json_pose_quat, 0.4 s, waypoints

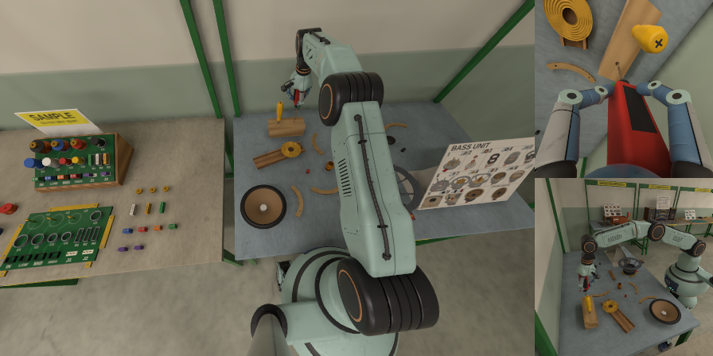R 730 -9 208, 17 -4 -98, 99 -1 17, 40, tips 0 -24 145, 24 15 146, -27 16 145. Base. Camera 34 203 751, 48 -5 -87, -10 -99 0
{"arm": {"position": [0.730, -0.009, 0.208], "rotation": [0.075, 0.711, 0.698, 0.045], "gripper": 0.040, "thumb": [0.000, -0.024, 0.145], "index": [0.024, 0.015, 0.146], "middle": [-0.027, 0.016, 0.145]}, "base": [0.000, 0.000, 0.000]}

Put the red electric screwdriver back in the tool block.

{"arm": {"position": [0.728, -0.007, 0.194], "gripper": 0.025, "thumb": [-0.002, -0.012, 0.140], "index": [-0.007, 0.006, 0.130], "middle": [0.009, 0.004, 0.125]}}
